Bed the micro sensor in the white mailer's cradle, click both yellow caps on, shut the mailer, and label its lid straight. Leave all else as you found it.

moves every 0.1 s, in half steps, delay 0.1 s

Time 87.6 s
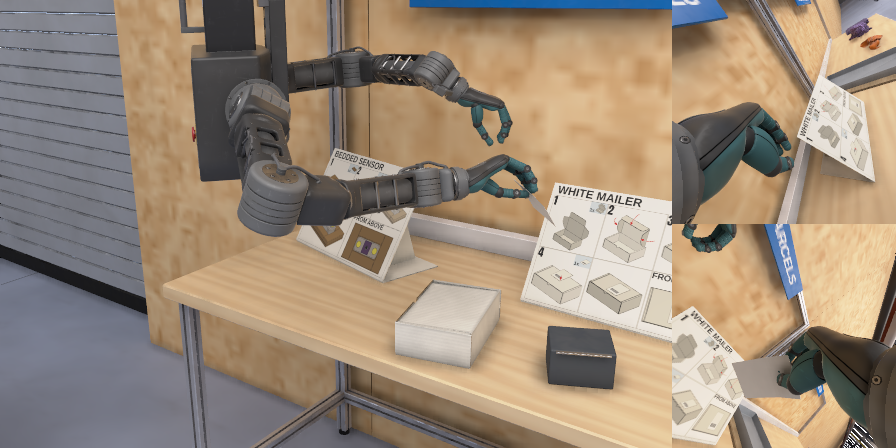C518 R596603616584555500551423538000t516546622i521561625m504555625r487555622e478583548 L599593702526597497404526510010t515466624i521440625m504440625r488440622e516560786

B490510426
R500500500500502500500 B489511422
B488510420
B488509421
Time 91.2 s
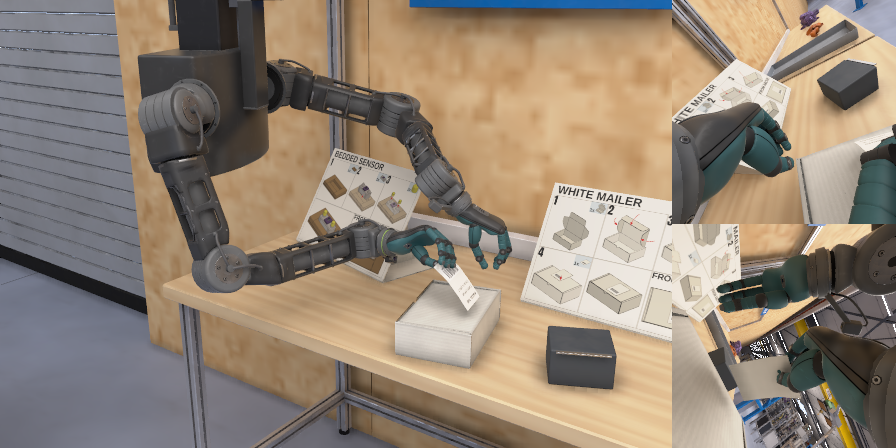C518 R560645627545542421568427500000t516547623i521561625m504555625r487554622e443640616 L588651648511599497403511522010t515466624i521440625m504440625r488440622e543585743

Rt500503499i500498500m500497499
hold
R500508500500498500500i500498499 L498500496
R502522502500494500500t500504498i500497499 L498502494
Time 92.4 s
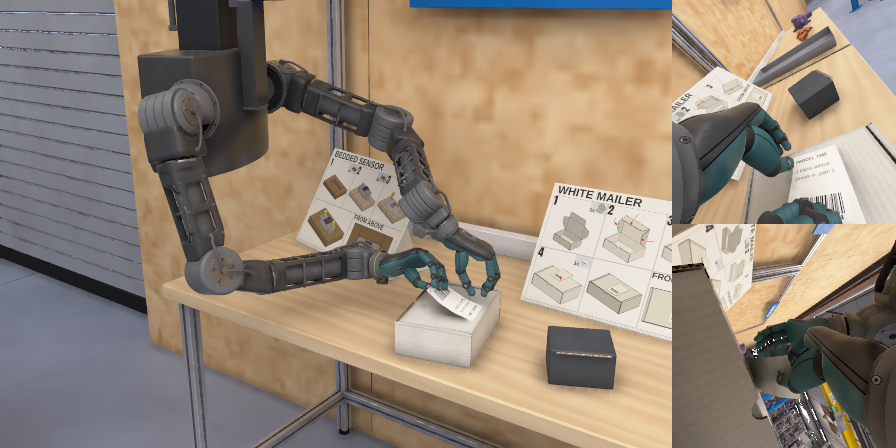C518 R556659629548541423568427503000t516546623i521560625m504555625r487553622e440641616 L577658623511599497403511522010t515466624i521440625m504440625r488440622e537589721

hold
hold
R500498500 L502500500
hold
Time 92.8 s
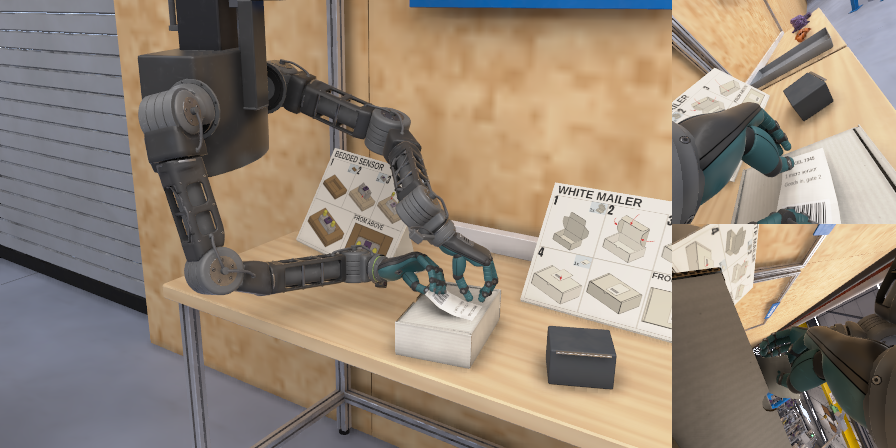C518 R556660630548542423568427503000t516546623i521560625m504555625r487553622e439641616 L576659621511599497403511522010t515466624i521440625m504440625r488440622e535590716

hold
R494500500500498502500 L498506498
R488500503500496502500 L498512496
R488500503500496500500 L498518496
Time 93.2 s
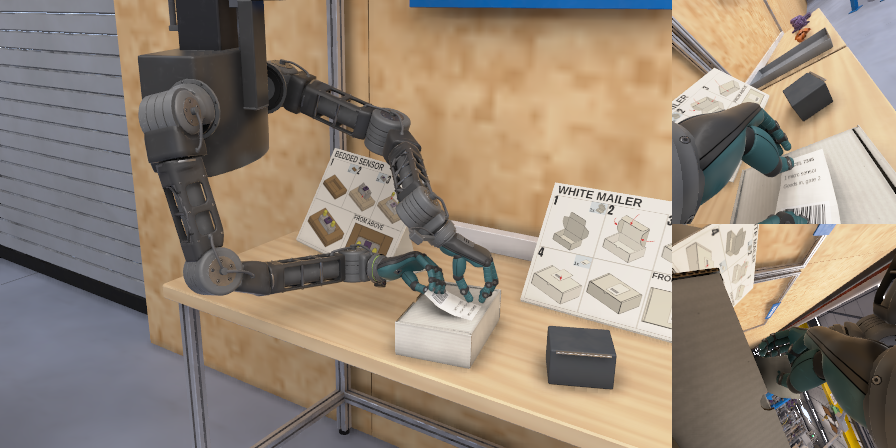C518 R555660630549542423569427503000t516546623i521560625m504555625r487553622e439641616 L576659621511599497403511522010t515466624i521440625m504440625r488440622e534591716

L500520498
R500500500 L500522500
L500520500
L500518500
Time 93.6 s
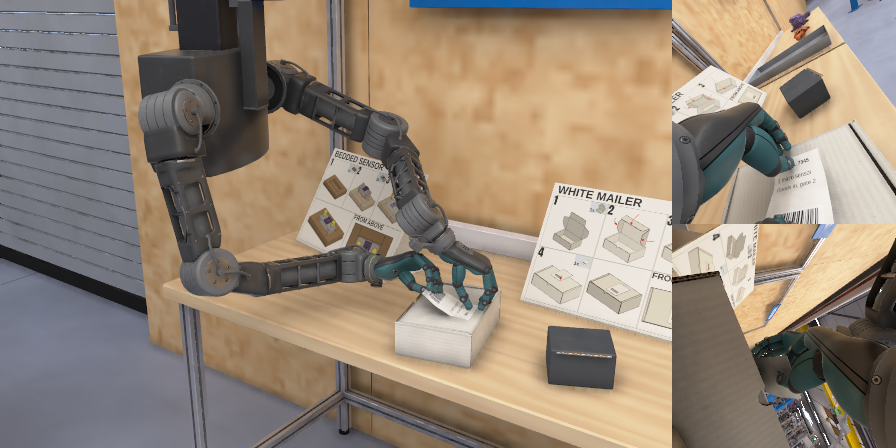C518 R554660630550542424568427504000t516546623i521560625m504555625r487553622e437641615 L575663620511599497403511522011t514466624i521440625m504440625r488440622e533593715

L500518502t501500500
Rt498505499i500499500m500497499
L498518504t503499500
Lt503499501
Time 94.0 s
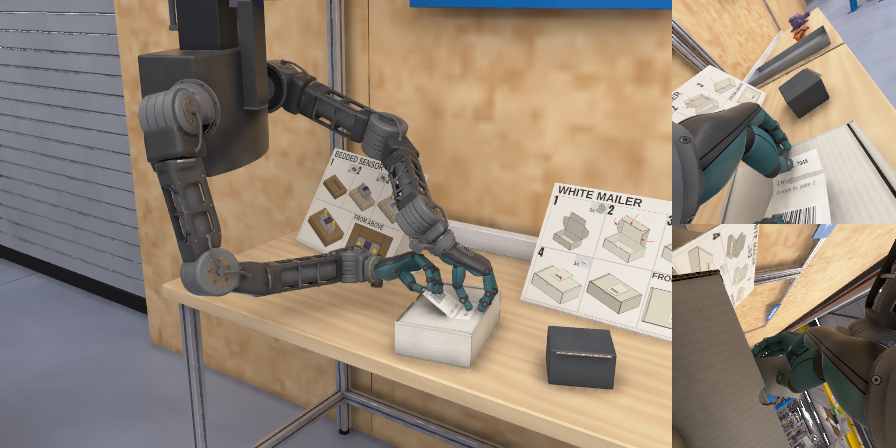C518 R554660630550542424568427504000t516546623i521561625m504555625r487553622e437641615 L575663620511599497403511522011t513466624i521440625m504440625r488440622e533593714

Ri500497499
Rt499503498i500498499 Lt504500501
R498502500t500501500i500499500m500499500 L500520504
R498504500t500499500i500501500m500501500r500501500 L500522504
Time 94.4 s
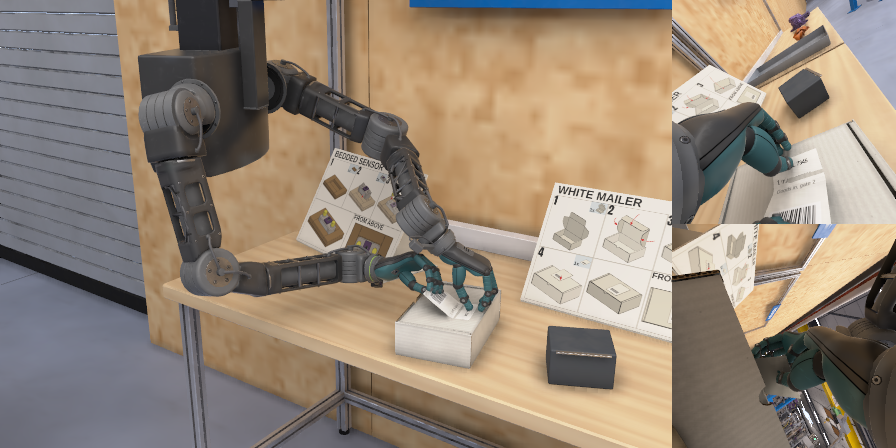C518 R554660630550542424568427504000t516546623i521561625m504555626r487553622e437641615 L575663620510599497403511522010t513465624i521440625m504440625r488440622e533593714

R498506500t500497500i500504500m500504500r500504500 Lt505501501
Rt500495500i500506500m500506500r500506500 L498522504
R500502500t499486500m500506499r500509500
R500500502t499483501i500501500m500504500
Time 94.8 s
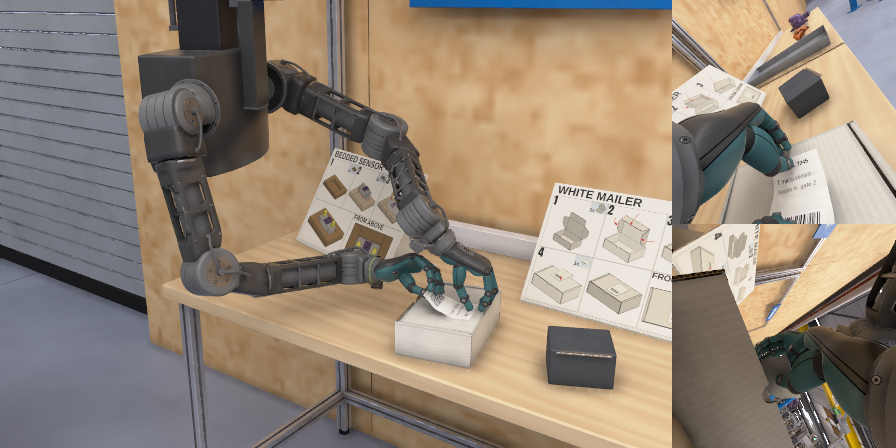C518 R554661630550542424568427504004t517544623i521565625m504560626r487558622e437641615 L576663620510599497403511522010t514465624i521440625m504440625r488440622e533593714

R498498502t498483501i500496500r500504500 Lt506501501
R496496502t497487501
R490496502t496491501
R484498505t495494501
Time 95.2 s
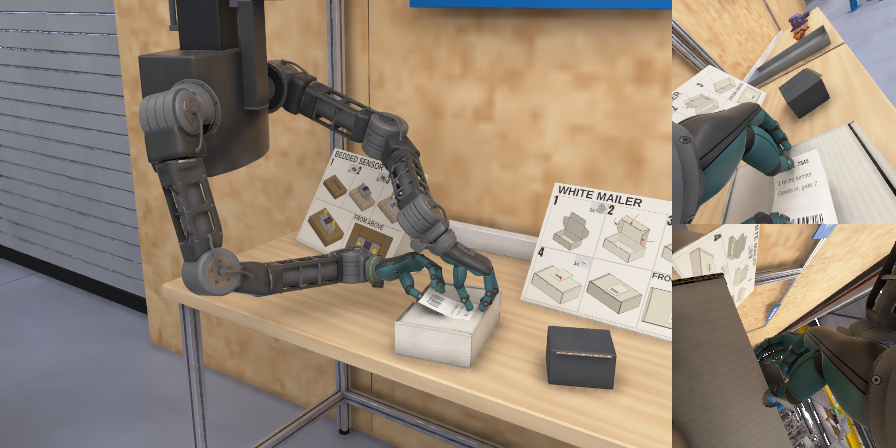C518 R555661631550542424568427504020t518528624i521563625m504563626r487563622e438641615 L576663620510599497403511522011t514466625i521440625m504440625r488440622e533593714

R478498507t494496500
R473500511t493498500 L494524504t505500500
R467500516t492499500
R463500520t491499500
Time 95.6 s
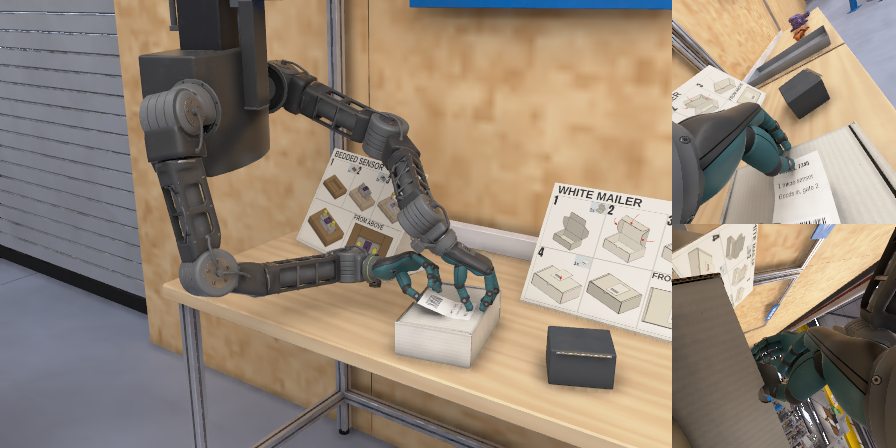C518 R553660631550541424568427504020t519527625i521562625m504563626r487563622e436642615 L576663619510599497403511522013t515468625i521440625m504440625r488440622e533593714

R471500517t492500500 Lt503499500
Rt497502500 Lt500502501
Rt499503500 Lt499504501
Rt501503500 Lt498505501
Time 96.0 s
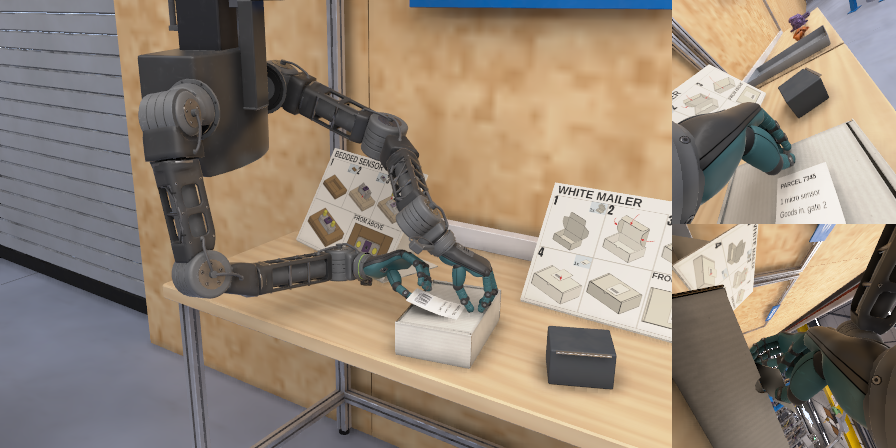C518 R548660633550542424568427504020t510527625i521562625m504563626r487563622e433642615 L575664619510599496403511522007t519462624i521440625m504440625r488440622e533593714

Rt502503499 Lt498505501
Rt503503499 Lt497506502
Rt503502500 L498508506
R502500500t503501500 L498492506t496507502
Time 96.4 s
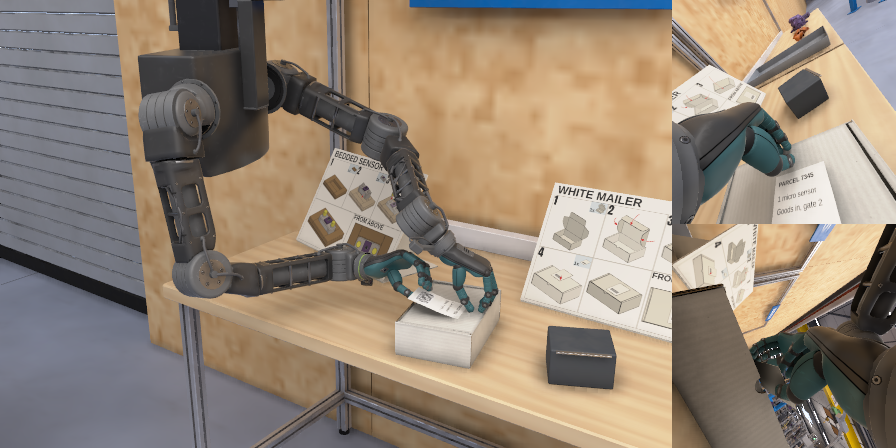C518 R548660633550542424568427504016t512531624i521562625m504563626r487563622e433642615 L576664619511599496403511522008t518463623i521440625m504440625r488440622e532593714

R508502500t503501500 L498482506
R516500499500502500500 L500478502t497504501
R520500497500504500500t502500500 L502484500t500498500
R522500497
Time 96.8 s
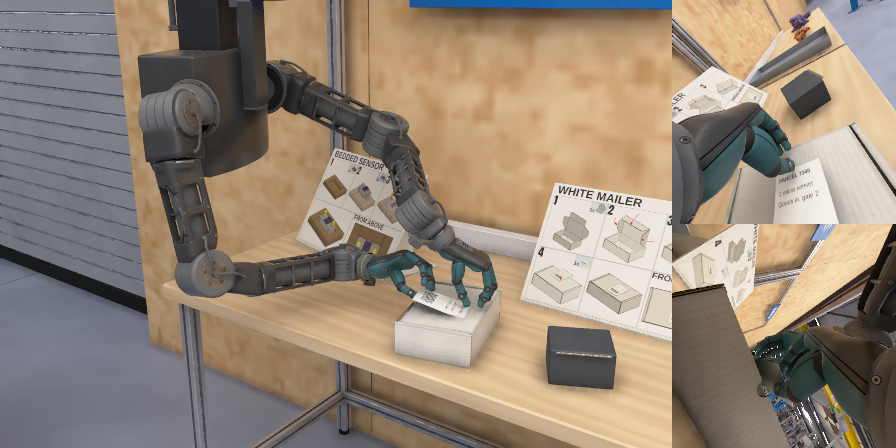C518 R550660633549542424568427504015t515532624i521562625m504563626r487563622e435642616 L575661620511599497403511522014t514469625i521440625m504440625r488440622e533592715

R518502497500502500500 L500498500t501497499
R516500497
R510500500
Rt499499501
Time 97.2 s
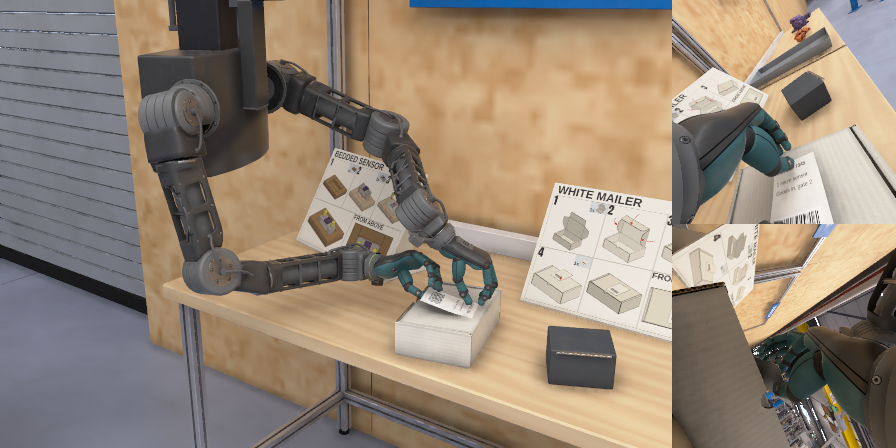C518 R554660632548542423568427503016t516532624i521562625m504563626r487563622e438642618 L575660620511599497403511522011t515466624i521440625m504440625r488440622e534592715

hold
hold
hold
hold
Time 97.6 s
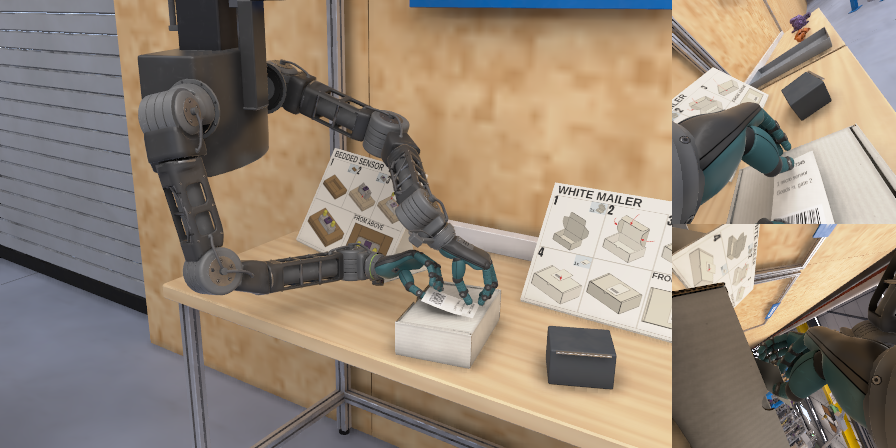C518 R554660632548542423568427503017t515531625i521562625m504563626r487563622e438642618 L575660620511599497403511522011t515466624i521440625m504440625r488440622e534592715

R500502500500506500500 L490502500
R498502500500510500500t499500499 L478502503e504496504
R500502502500512500500 L472502503
R498502502500510500500 L476502503
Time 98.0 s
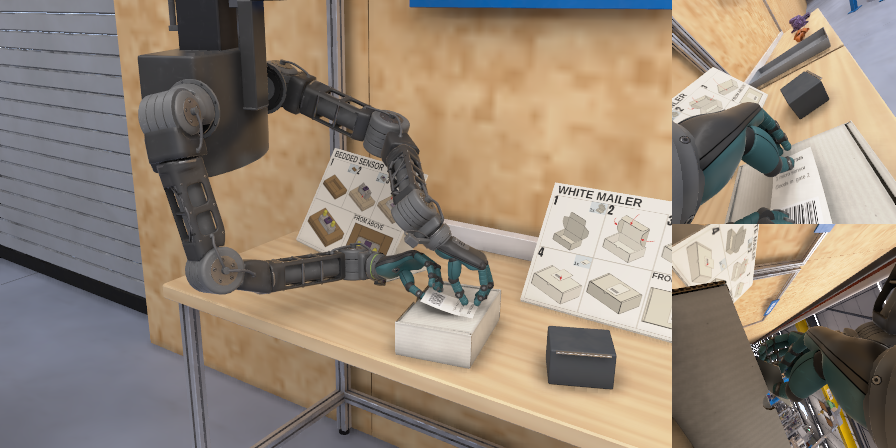C518 R554660632545542421568427500017t515531625i521562625m504563626r487563622e439642620 L573660620511599497403511522011t515466624i521440625m504440625r488440622e534592716

R500502500 L484502501
hold
hold
hold
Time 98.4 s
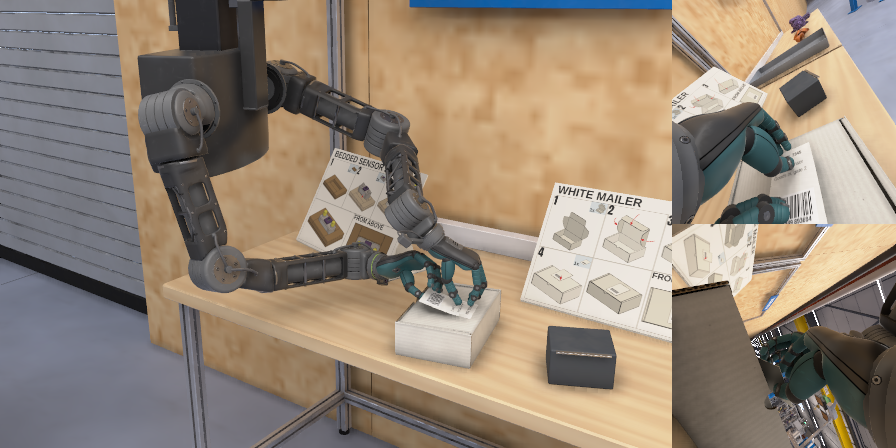C518 R554661632542542419568427498017t514531624i521562625m504563626r487563622e440642622 L570660621511599497403511522011t515466624i521440625m504440625r488440622e534592717

R502500504t500501500 L502500504
R502500506t501501500 L502502508
L504504508
R502502502 L502506504
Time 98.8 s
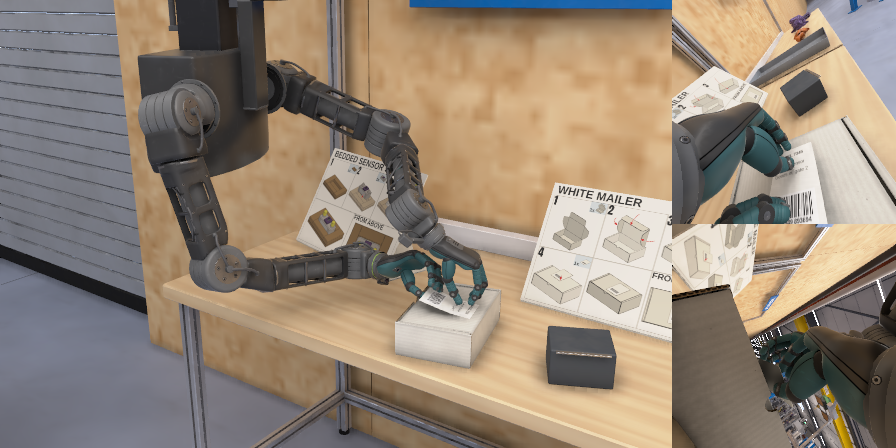C518 R554661633542542419568427497016t515532624i521562625m504563626r487563622e441642622 L570661622511599497403511522011t515466624i521440625m504440625r488440622e535592717

L500510500
L498514500
L498516500
Rt500499501 L500516500
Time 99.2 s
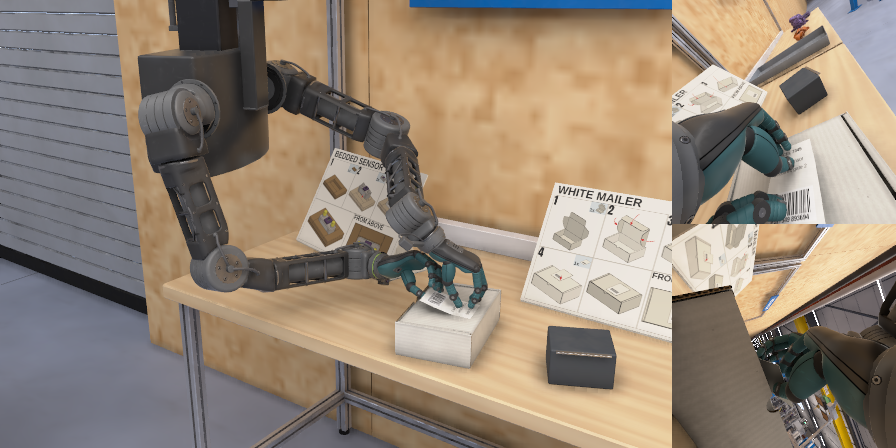C518 R554661633542542419568427498016t515532624i521562625m504563626r487563622e441642623 L570663622511599497403511522011t515466624i521440625m504440625r488440622e534593717

L502516500
L500520502t501507500i500494500m500493500r500494500
L498518502500500502500t501514500i500488500m500488500r500491499
Rt499500500 L494518504502500504500t502516500r500491500
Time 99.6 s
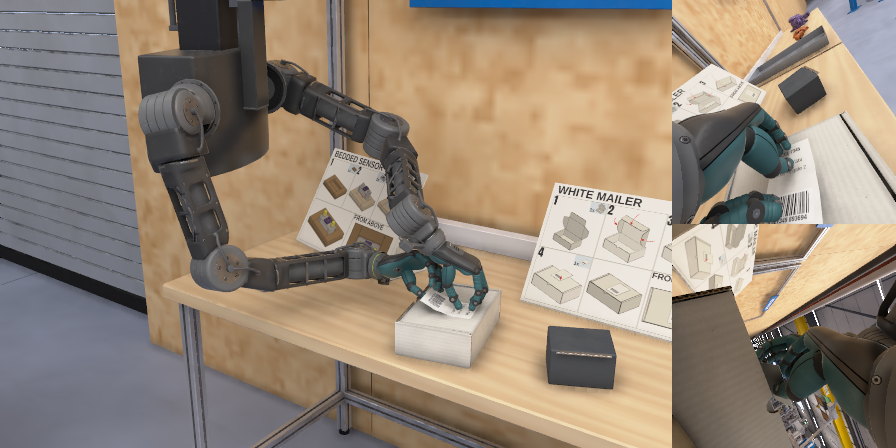C518 R554661633542542419568427498017t515531625i521562625m504563626r487563622e441642623 L571664621511599497403511522015t514467623i521438625m504437625r488437622e534594717

R500502498 L490516504502500504500t502518501r500493500
L484514503502500504500t502518502
L484514503t501518502m500499500
R498502500 L484514503t501518502r500499500
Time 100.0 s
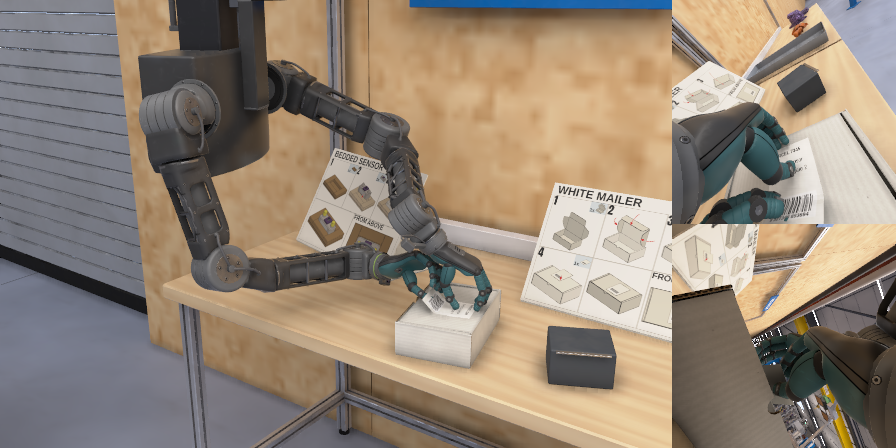C518 R555661633542542419568427498016t515531625i521562625m504563626r487563622e441642623 L570664622508600498403509522030t516473622i521429625m504429625r488428622e534594717

Rt499500499 L484514505500500502500t500517502
L484516505502500504500t500510502
L486516505t499496501i500503500m500502500
Lt500486499i500507499m500504499
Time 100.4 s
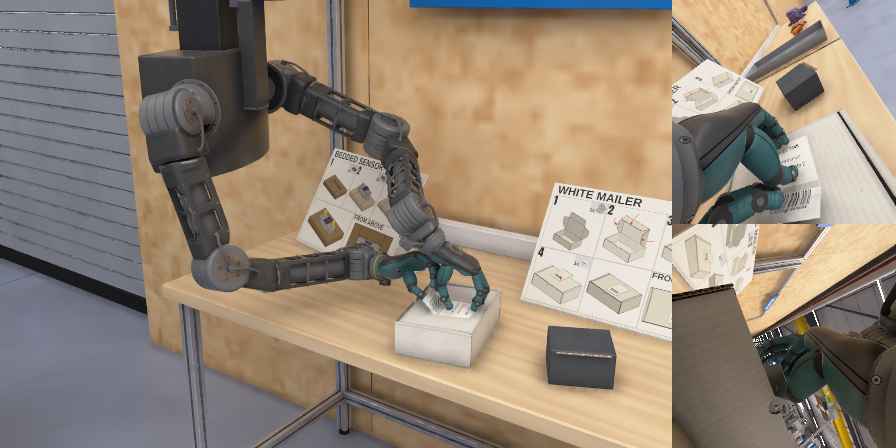C518 R555661633542542419568427498017t515531624i521562625m504563626r487563622e441642623 L569664622506600498403507522036t516479623i521429625m504428625r488428622e534594717

R496502502 Lt501479495i500511497m500507498
Lt501484496i500508498m500504498
Rt498501500 Lt500507502i500493502m500496501
Lt499517504i500488503
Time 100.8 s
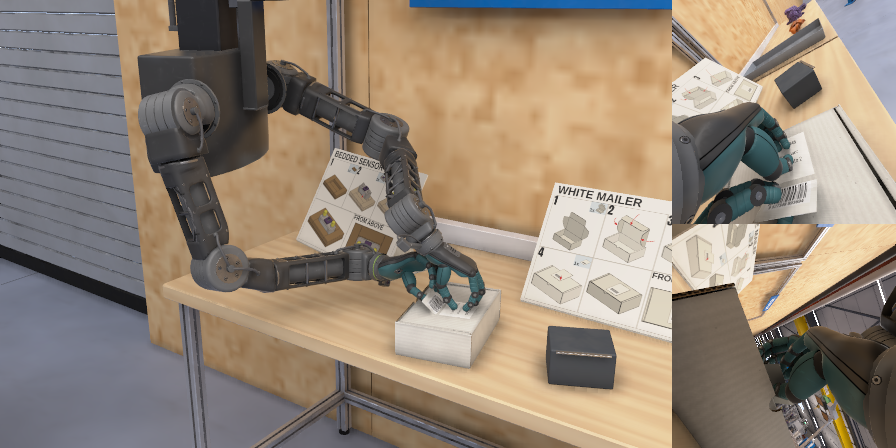C518 R555662633542542419568427498017t515531624i521562625m504563626r487563622e441642623 L568665622506600498403506522010t516462620i521440622m504435623r488428622e534594717

Lt499520505i501485504m500492503
Rt499501500 Lt499518503i501489501
R496502502 Lt498518503i501493501m500499500
R494502502 Lt498518502i500499500m500501500
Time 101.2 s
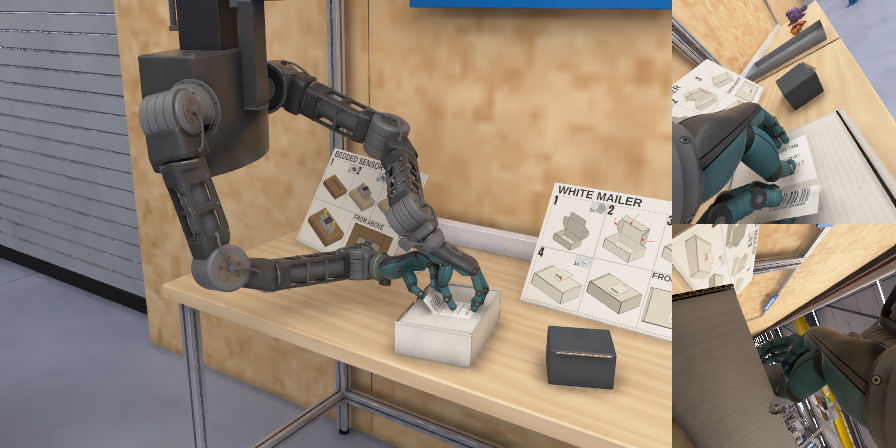C518 R555661633542542419568427498016t514532624i521562625m504563626r487563622e441642623 L569664622507600498403507522030t516471623i521425626m504427626r488428622e534594717

Lt498519502i500503500
R494502502 Lt498518501i499505499
Lt498518501
hold
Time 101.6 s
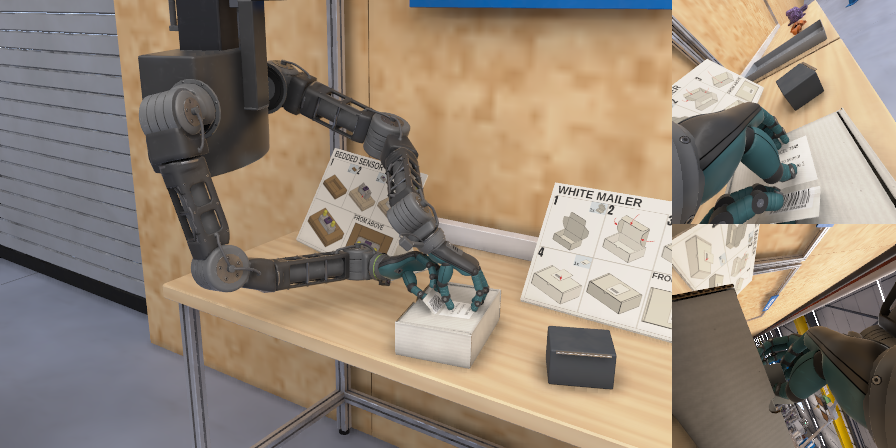C518 R555661633542542419568427498016t515532624i521562625m504563626r487563622e441642623 L569664622506600498403507522035t516477624i521427626m504428626r488428622e534594717

L492518504t498515501
R494502502 L496518504
R492502504 L498518504t498512501
R488502505
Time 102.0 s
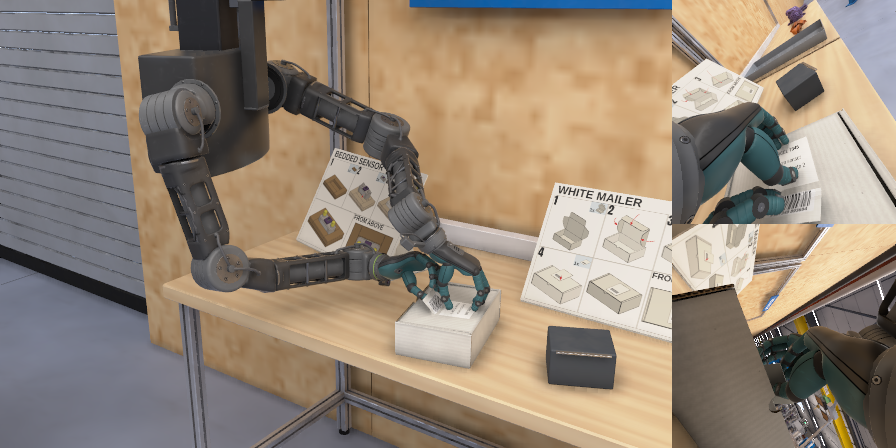C518 R555662633542542419568427498016t515532624i521562625m504563626r487563622e441642623 L570664622506600498403506522039t515482624i521428625m504428626r488428622e534594717

R488500507t500500499 Lt498509501
R488502507t501500500 Lt498507501
R486502507 Lt498506501
R484502507 Lt498505501
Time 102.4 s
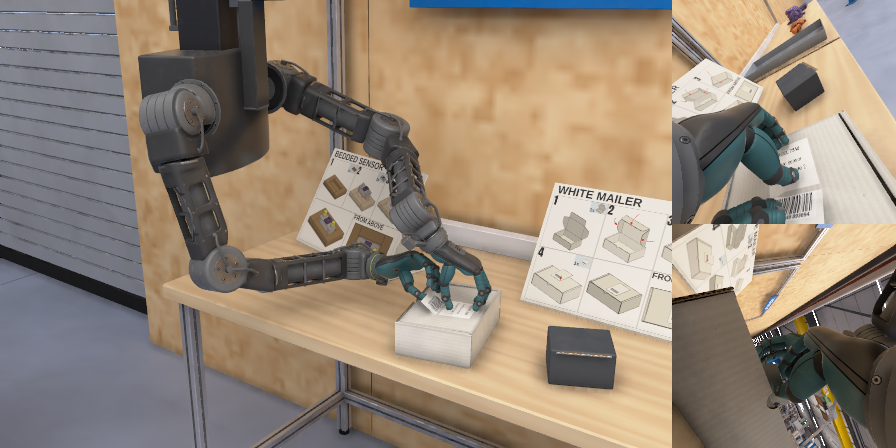C518 R553661634542542419568427498016t515532624i521562625m504563626r487563622e440642623 L570664622506600498403506522040t515483625i521428625m504428626r488428622e534594717

R486502505
Lt498504500
R496500502 Lt498504500
Lt498503500
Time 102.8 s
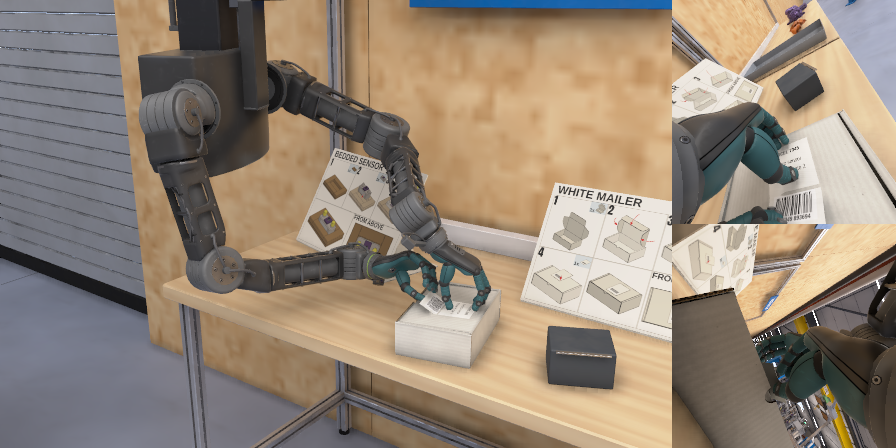C518 R551662634542542419568427498016t515531624i521562625m504563626r487563622e439642623 L570664621505600498403506522039t515482625i521428625m504428626r488428622e534594717

hold
R496502502 Lt498502500
R492502504
R488502507 L492518506t499515499i500487500m500487499r500487500
R486500507 L490516506t499530497i500476500m500481500r500477500
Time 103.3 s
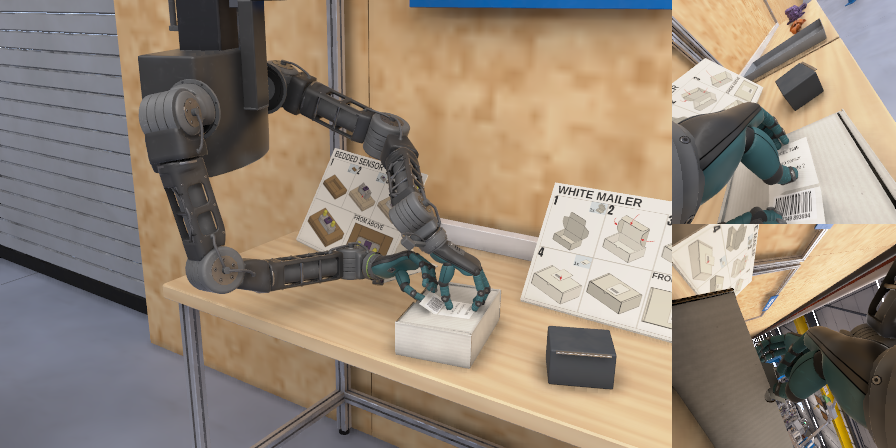C518 R551662635542542419568427498016t515531624i521562625m504563626r487563622e438643623 L569664621505600498403506522038t515481625i521428625m504428626r488428622e534594717

R480500507e494500494 L488516507t499539496i500475501m500474500r500476500
R472498507 L484516507500502500500t499537494m500481500r500484499
R462492504t500488500i500512500m500511500r500510500 L486514505t501524493i500492500r500491499
R454484500t500476500i500523500m500521500r500523500 L490510504500500502500t501501500m501493500
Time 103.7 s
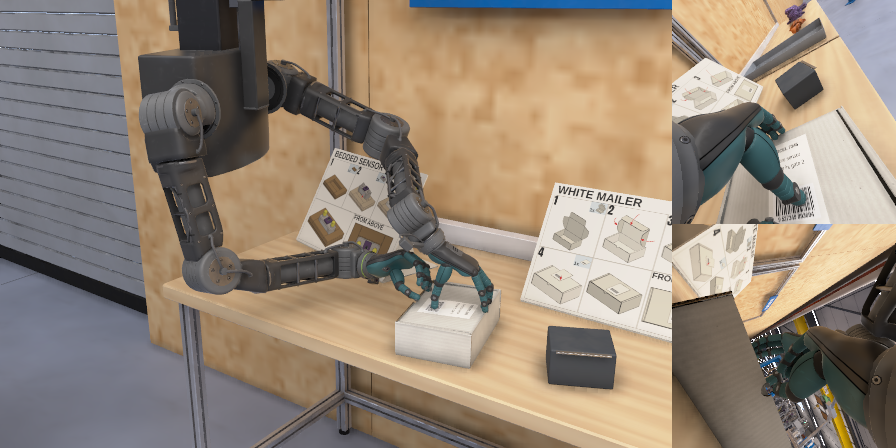C518 R547661636542542419568427497016t515532624i521562625m504563626r487563622e436643622 L568664622506600498403506522096t514515622i521401626m503405625r488403622e534594718

R445476489t500466500i500532500m500527500r500534500 L492510502t501489504m501494500r500497500
R437474477t500467499i500533499m500531501r500534500 L492510502t500486506
R436474463t500478498m500524500r500522499 L492508502t500490504m501495501
R442474451t500488498m500516499 L492508502t500492502
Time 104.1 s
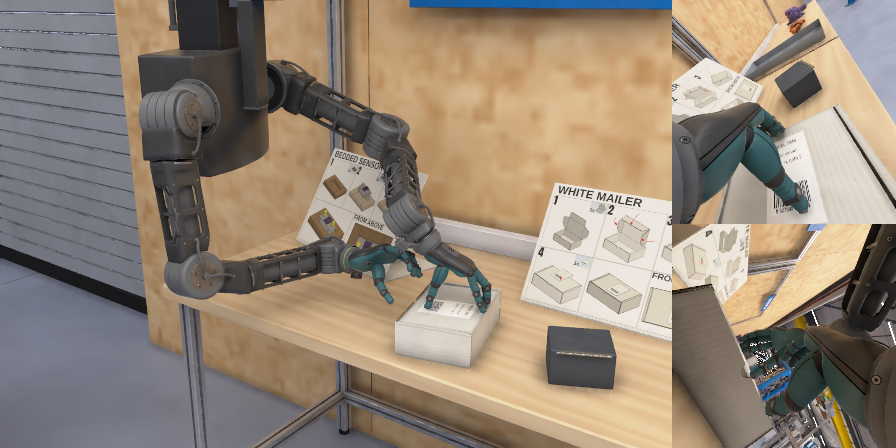C518 R536657634542542420568427497079t515499625i521595626m504591626r487596623e427643617 L566665623506600498403506522096t515514622i521400626m504399624r487398621e534594718

R449476446t500496499r500503499 L492508502t501490503i500501500m500503501
R459482448 L492510502t501479504i500509502m500508501e502496500
R470486455 L492510504t501475504i500511502m501511501e502496500
R480490467 L492510504502500502500t501479503i500507501
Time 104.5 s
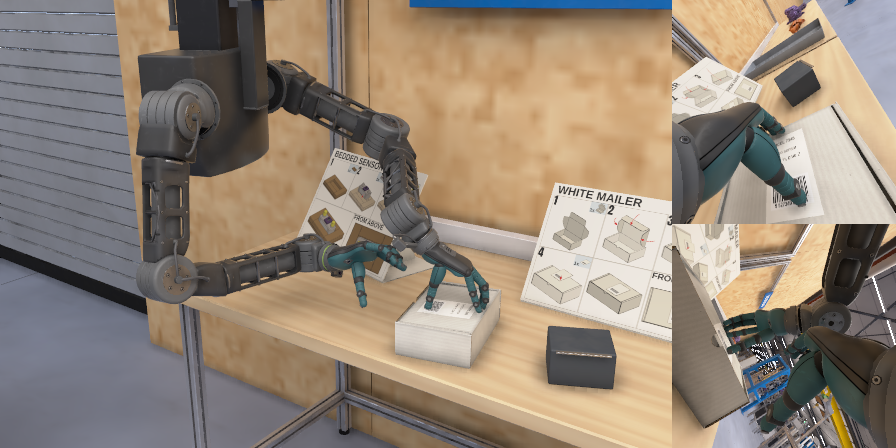C518 R526652624542542420568427497096t515488623i521604625m504606625r487607621e416641607 L565665623505600498403506522093t514508624i520404627m504397625r487398621e534594718

R487494481 L492512506502500502500t502487502i501500500m500503500
L492514506t501500500i500492498m500497499
L492514506t501505500i500491498m500501500r500509500
L490514506t501507499i500491498m500496500r500501500
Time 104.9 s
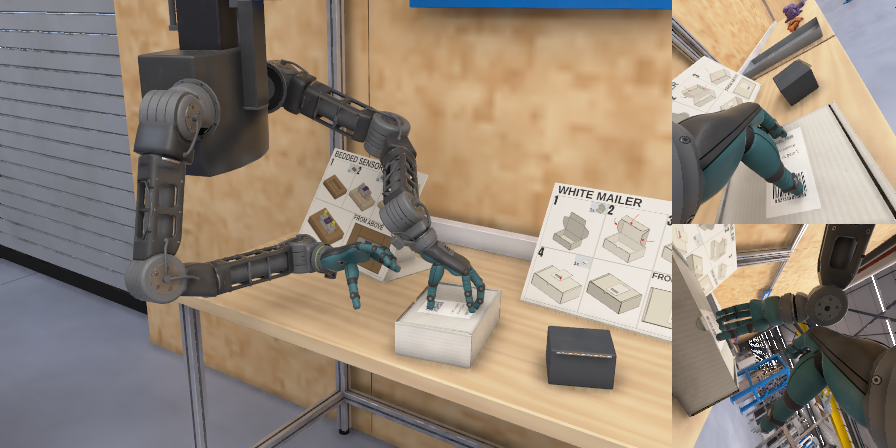C518 R523651619542542419568427497096t515488623i521604625m504607625r487607621e413639602 L564664623504600498403504523077t514498626i521410628m504403626r487398621e534593719

L488514507r500499500
L488512507t501506499m500503500r500504500
L492512506t500502500
Lt500497500i500500499m500507500
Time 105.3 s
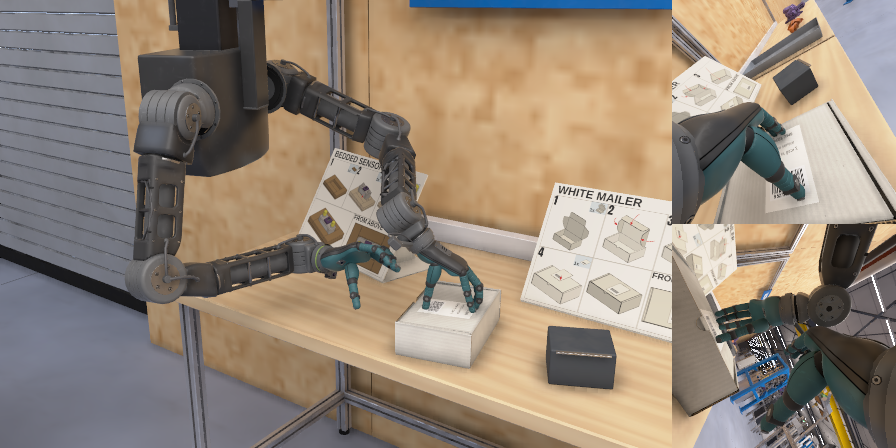C518 R523651619542542419568427497096t515488623i521604625m504607625r487607621e413639603 L563664623505600498403505523087t515504625i521404627m504399625r487401622e534594719

Lt500492501i500502500m499508500
hold
Lt500496501i500499499m499507500
L496500504t500498501i500496499m500502501r500499500
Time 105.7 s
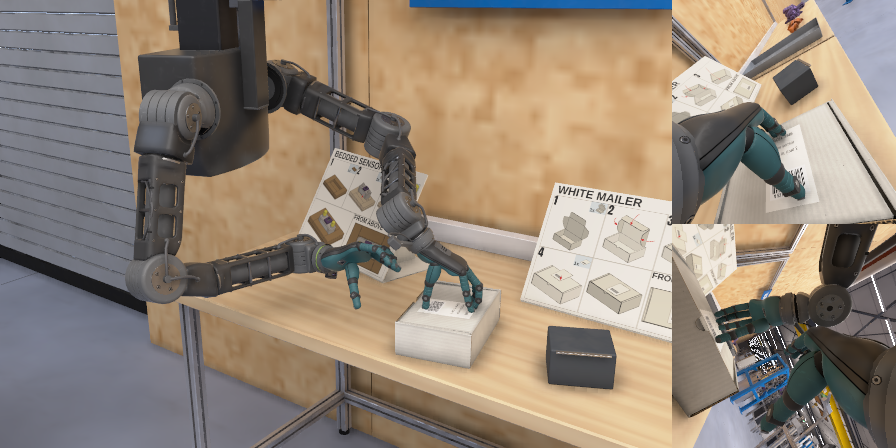C518 R523651619542542419568427497096t515488623i521604625m504607625r487607621e413639603 L562664623504600498403505523083t515503625i520407628m504404625r488407622e534594719

L496480504t500503500i500492498m500496501r500494500
L498454502t500508498i501489497m500491500r500492500
L502432500500500500500t500510498i501488497m500490500r500492500
L504418500r500493500e518460507
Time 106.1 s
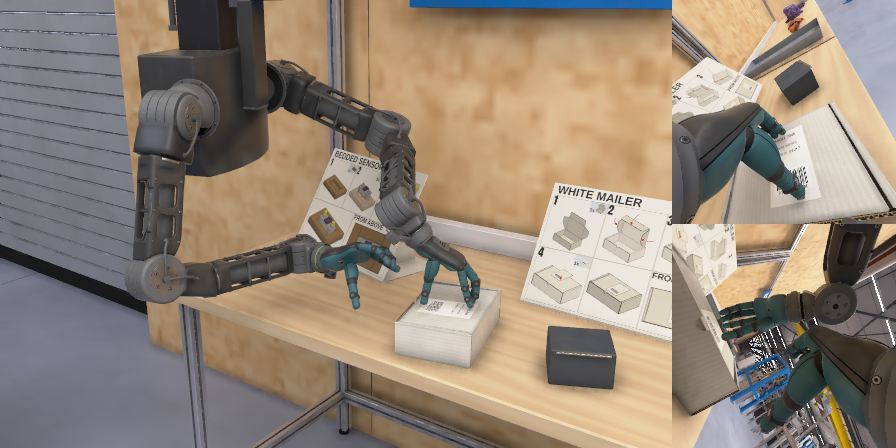C518 R523651619542542419568427497096t515488623i521604625m504607625r487607621e413639603 L561660624504600498403504523087t515504625i521404627m504401626r488402622e536592720

L500410500m500497500r500495500e518454507
L500424498
L500460498
L500490500
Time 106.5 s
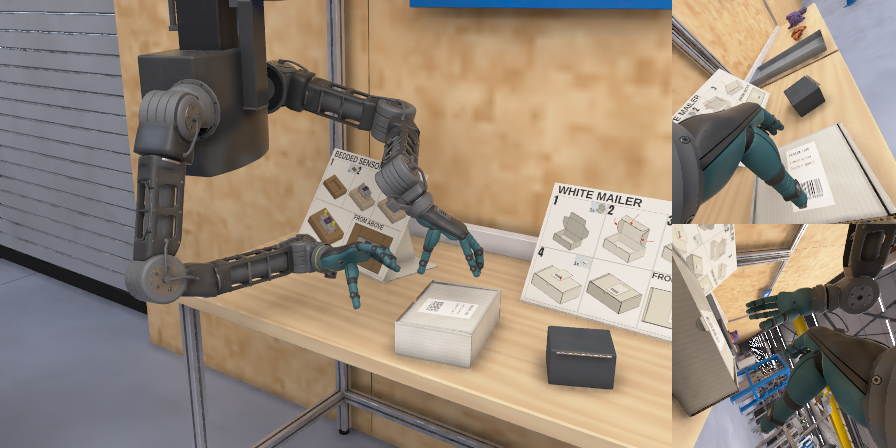C518 R523651619542542419568427497096t515488623i521604625m504607625r487607621e413639602 L562643624504600498403504523096t515511623i521396625m504395626r487395622e539584722

hold
hold
hold
hold
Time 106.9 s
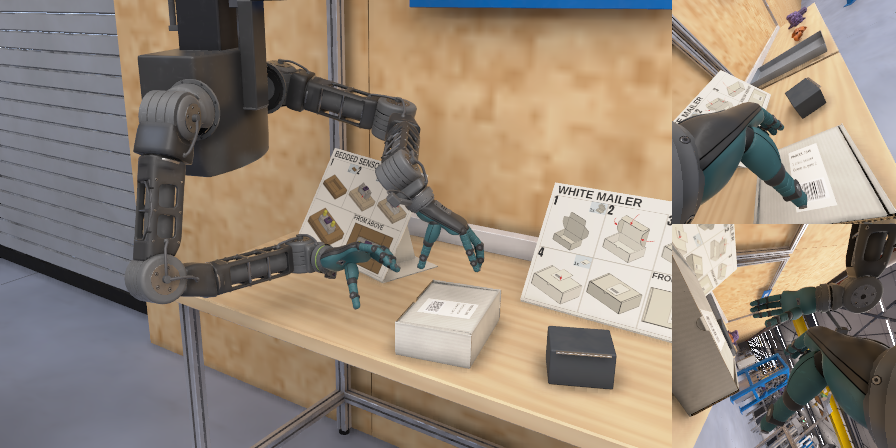C518 R523651619542542419568427497096t515488623i521604625m504607625r487607621e413639603 L562642624504600499403504523096t515511623i521396625m504395626r487395622e539584722

hold
hold
hold
hold
